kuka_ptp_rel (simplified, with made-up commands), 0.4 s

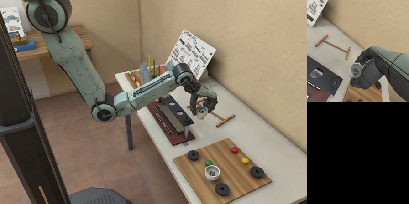R joints 16 11 107 10 -82 -15, 620 -103 191, 0 -1 -100, 100 1 0, 51, tips 20 20 148, 31 90 150, 9 89 150, -14 51 67. Torso joints 728. Base. Camera 54 -868 898, 32 75 -58, 92 -40 -2

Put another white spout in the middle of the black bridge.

PTP_REL {A1 -9.33, A2 -3.10, A3 6.97, A4 -1.63, A5 -3.37, A6 3.00}
GRIP(36.3)
